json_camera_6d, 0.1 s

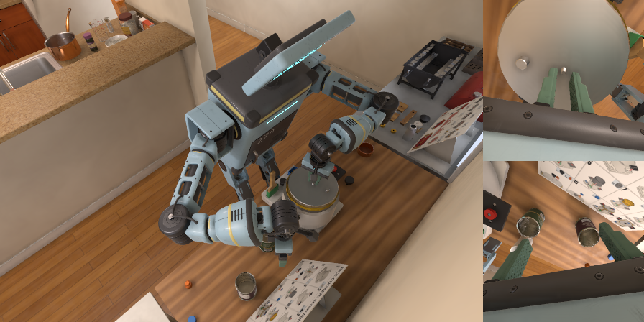R 129 276 916, 7 61 79, -5 79 -61, 100. L 294 77 1154, 7 61 79, -82 -41 39, 20. Base. Camera 1209, -7 -61 -79
{"right": {"position": [0.129, 0.276, 0.916], "rotation": [0.996, -0.007, -0.084, -0.046, 0.790, -0.612], "gripper": 0.100}, "left": {"position": [0.294, 0.077, 1.154], "rotation": [-0.564, 0.675, -0.475, -0.823, -0.413, 0.390], "gripper": 0.020}, "base": [0.000, 0.000, 0.000]}

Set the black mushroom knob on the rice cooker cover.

{"right": {"position": [0.129, 0.275, 0.916], "rotation": [0.996, -0.007, -0.084, -0.046, 0.789, -0.612], "gripper": 0.100}, "left": {"position": [0.310, 0.056, 1.144], "rotation": [-0.599, 0.657, -0.457, -0.798, -0.442, 0.410], "gripper": 0.060}, "base": [0.000, 0.000, 0.000]}
